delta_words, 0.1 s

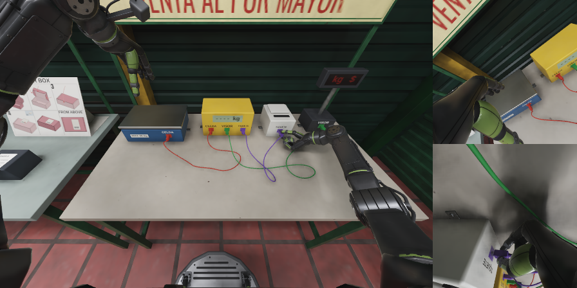R 342 498 560, -71 4 71, -7 99 -13, 1, tips 14 35 124, 16 57 125, 7 45 63, -10 43 56, -22 41 51. L -222 184 441, 0 100 0, 0 0 -100, 96, tips 15 12 123, 21 -106 124, 4 -106 125, -13 -107 122, -28 -104 102. Base. Camera 1343, 0 71 70, 100 0 0

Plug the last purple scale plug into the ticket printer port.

R left 1 up 4 away 6 tipnear 1 tipleft 1 close 1t504520492i504479491m500500500r500500500l501500501 L right 0 tipaway 0
